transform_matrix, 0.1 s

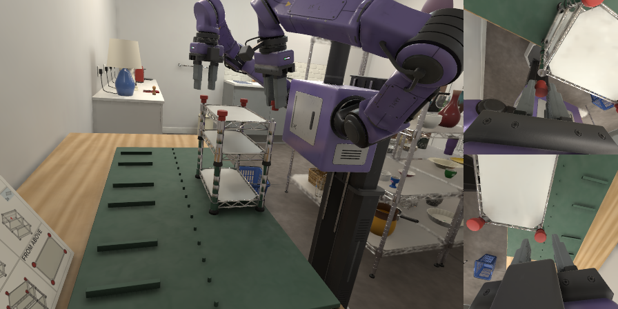R 465 -43 325, 0 0 -100, 89 46 0, 42. L 305 182 320, -24 -9 -97, 35 -94 0, 24. Base. Camera 557 860 407, -21 -93 -32, -98 19 10
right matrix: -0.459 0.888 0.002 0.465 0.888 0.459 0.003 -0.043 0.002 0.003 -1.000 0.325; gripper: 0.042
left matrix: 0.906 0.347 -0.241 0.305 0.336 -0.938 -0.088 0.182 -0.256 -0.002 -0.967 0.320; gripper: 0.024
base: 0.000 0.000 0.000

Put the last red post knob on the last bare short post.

right matrix: -0.459 0.888 0.002 0.464 0.888 0.459 0.003 -0.043 0.002 0.003 -1.000 0.325
left matrix: 0.906 0.347 -0.241 0.306 0.336 -0.938 -0.088 0.183 -0.256 -0.001 -0.967 0.310; gripper: 0.000
